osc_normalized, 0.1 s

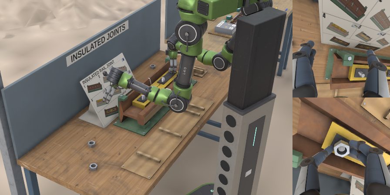R 620 -175 144, -2 0 -100, -82 58 2, 40, tips 0 -28 145, 12 28 146, -12 29 146. L 543 343 209, 47 -1 -88, 41 -88 23, 126, tips 0 75 145, 12 -74 146, -12 -73 147. Base. Camera -1096 1421 1415, 66 -53 -54, -63 -78 0

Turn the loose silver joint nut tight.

[0.000, 0.000, 0.000, 0.000, 0.000, 0.000, 0.19, 0.000, 0.000, 0.000, 0.000, 0.000, 0.000, 0.000, 0.000, 0.000, 0.000, 0.000, 0.000, 0.000, 0.000, 0.000, -1.00, 0.000, 0.000, 0.000, 0.000, 0.000, 0.000, 0.000, 0.000, 0.000, 0.000, 0.000, 0.000]
